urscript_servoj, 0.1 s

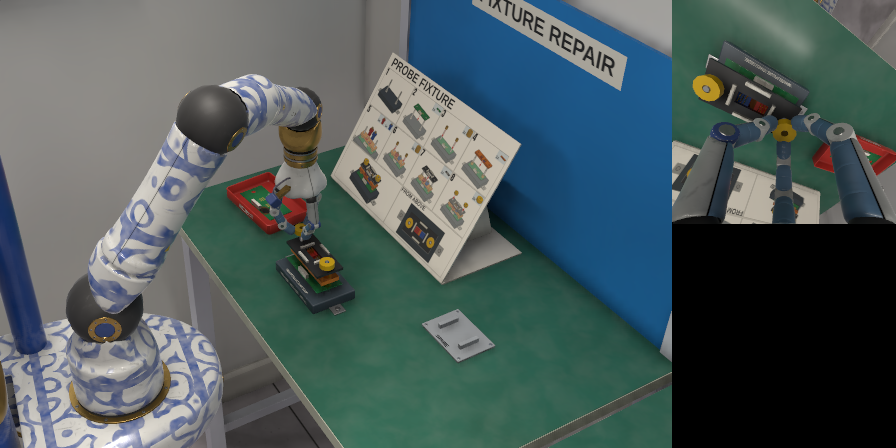R joints 11 29 50 104 -25 60 -49, 446 209 103, -1 0 -100, -14 99 1, 21, tips 0 -17 146, 15 9 146, -18 10 146. Torso joints 498. Base. Camera -8 -1093 1131, 30 75 -60, 93 -37 0
servoj([0.1875, 0.5080, 0.8790, 1.8124, -0.4357, 1.0403, -0.8551])
rq_move(218)
set_thumb([0.000, -0.017, 0.146])
set_index([0.015, 0.009, 0.146])
set_middle([-0.018, 0.010, 0.146])
set_torso([0.498])
set_base([0.000, 0.000, 0.0000])

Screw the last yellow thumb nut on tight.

servoj([0.1863, 0.5097, 0.8765, 1.8165, -0.4384, 1.0334, -0.8523])
rq_move(245)
set_thumb([0.000, -0.007, 0.141])
set_index([0.001, 0.003, 0.139])
set_middle([-0.003, 0.002, 0.138])
